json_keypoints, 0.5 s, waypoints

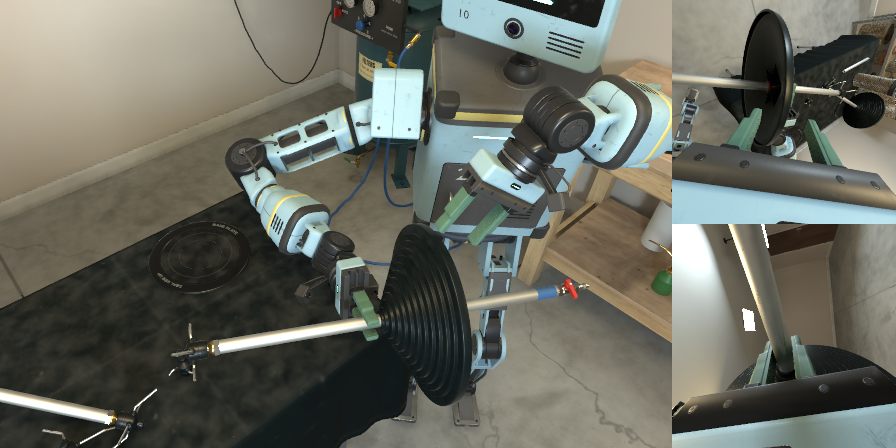R 531 -279 211, 92 38 13, 14 0 -99, 22. L 476 -154 392, 19 -51 -84, 24 -80 54, 61. Camera 1095 -302 959, -73 -5 -68, -7 100 1
{"right": {"points": [421.3, -324.3, 195.2, 528.3, -279.0, 231.8, 534.3, -279.1, 190.4]}, "left": {"points": [453.3, -92.7, 492.3, 486.3, -186.4, 413.8, 466.5, -121.4, 369.7]}}

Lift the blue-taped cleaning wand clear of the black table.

{"right": {"points": [421.5, -321.2, 197.2, 529.8, -276.1, 224.2, 532.8, -275.7, 204.0]}, "left": {"points": [453.8, -93.1, 491.0, 485.6, -184.1, 410.8, 467.5, -125.9, 370.8]}}
